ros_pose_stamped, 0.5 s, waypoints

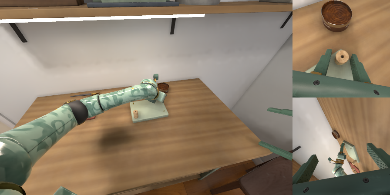R 491 -288 180, 60 65 -46, -50 -14 -85, 110. L 663 111 45, 65 -14 -74, -23 -97 -1, 42. Base. Head 19 43. Camera 179 27 496, 69 24 -68, 32 -95 0
right_pose: {position: {x: 0.4908, y: -0.2877, z: 0.1801}, orientation: {x: -0.746, y: 0.419, z: -0.119, w: 0.504}}
right_gripper: {position: 0.1100}
left_pose: {position: {x: 0.6631, y: 0.1109, z: 0.0446}, orientation: {x: 0.928, y: -0.108, z: 0.356, w: 0.035}}
left_gripper: {position: 0.0423}
base: {forward: 0.0000, left: 0.0000, turn_left: 0.000}
head: {pan: 0.331, tilt: 0.752}

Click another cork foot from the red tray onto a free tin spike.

right_pose: {position: {x: 0.4906, y: -0.2875, z: 0.1801}, orientation: {x: -0.746, y: 0.419, z: -0.119, w: 0.504}}
left_pose: {position: {x: 0.6620, y: 0.1121, z: 0.0738}, orientation: {x: 0.928, y: -0.108, z: 0.354, w: 0.035}}
